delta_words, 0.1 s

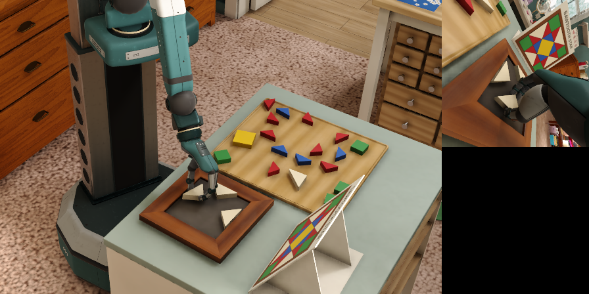R -13 1311 1362, -22 94 -27, 73 -2 -68, 29, tips 15 25 124, 24 69 125, 6 69 125. Base. Camera 1352, 2 65 76, 100 -4 0

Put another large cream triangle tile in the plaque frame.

R down 5 tipaway 0 open 4t500497500i500503500m500503500 B500500500
